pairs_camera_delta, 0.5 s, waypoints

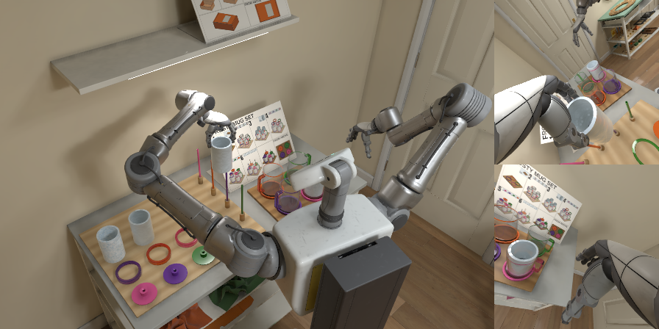R 463 -71 1720, -1 77 64, -42 -58 69, 104, tips 9 -10 133, 25 112 135, 7 113 135, -11 113 131. L -102 -87 1601, -1 77 64, -87 31 -38, 74, tips 11 -6 134, 26 -97 135, 7 -97 135, -11 -47 60. Base. Camera 1320, 1 -76 -64

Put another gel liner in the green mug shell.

R: position x=+0 y=+0 z=+1 | L: position x=+179 y=-41 z=+81 rotation rx=+0.3 ry=-5.1 rz=-4.3 grip=-15 thumb thumb_x=+2 thumb_y=-29 thumb_z=-3 index index_x=-1 index_y=+14 index_z=+0 middle middle_x=+0 middle_y=+16 middle_z=-2 ring ring_x=+0 ring_y=+0 ring_z=+0 | base forward=+0 left=+0 turn_left=+0.0
